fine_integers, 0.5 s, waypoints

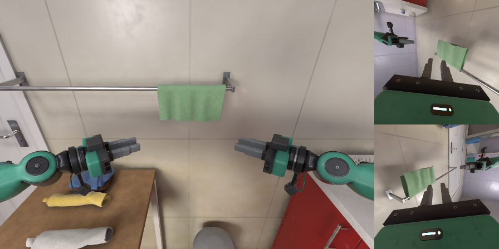R 574 -153 1169, 54 84 -5, -84 53 -9, 22. L 572 150 1169, 53 -85 -4, 85 52 9, 22. Base. Head 0 28. Camera 146 0 1463, 88 0 -47, 0 -100 0
57395,-15275,116905,-8698,14239,6992,2162,57215,15013,116949,8689,14122,-7081,2186,0,0,0,-3,4896

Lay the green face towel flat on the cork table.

59542,-15440,116800,-8776,14139,7285,1711,59410,14969,116933,8770,13988,-7357,1786,0,-9,-1,-23,4895
